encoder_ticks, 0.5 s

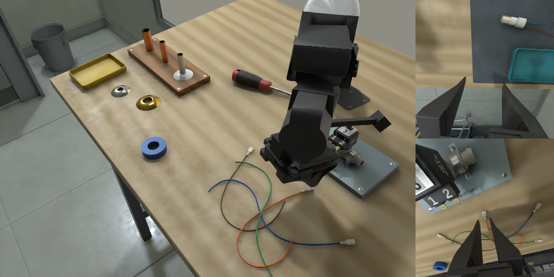R joints 41 16 105 53 96 44, 300 -74 886, 15 -1 -99, 6 100 0, 22. L joints 1 24 78 78 91 1, 397 296 958, 0 2 -100, 1 100 2, 75. Camera 603 220 1385, -27 -66 -70, -89 45 -9
2516,2231,3240,2652,3143,2549,22,2060,2327,2931,2935,3084,2056,75

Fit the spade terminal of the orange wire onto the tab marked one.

2517,2239,3258,2626,3149,2557,19,2060,2327,2931,2935,3084,2056,75
